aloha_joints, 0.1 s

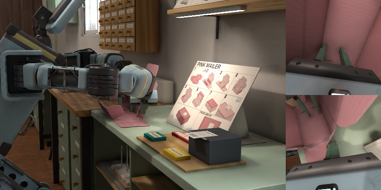R joints 123 53 -96 106 -69 44 -33, 549 -135 48, 18 68 -71, 97 -25 1, 0. L joints 128 28 -98 97 -82 75 -25, 526 75 16, 0 -18 -98, -100 3 0, 40. Torso joints 316. Base. Camera 69 -1664 362, 30 94 -15, 95 -30 0
[2.226, 0.493, -1.705, 1.685, -1.437, 1.305, -0.435, 0.36, 2.145, 0.926, -1.670, 1.843, -1.210, 0.775, -0.578, 0.00, 0.316, 0.000, 0.000, 0.000]

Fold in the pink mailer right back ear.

[2.203, 0.493, -1.719, 1.680, -1.454, 1.283, -0.444, 0.37, 2.225, 0.906, -1.738, 1.957, -1.412, 0.704, -0.233, 0.00, 0.316, 0.000, 0.000, 0.000]
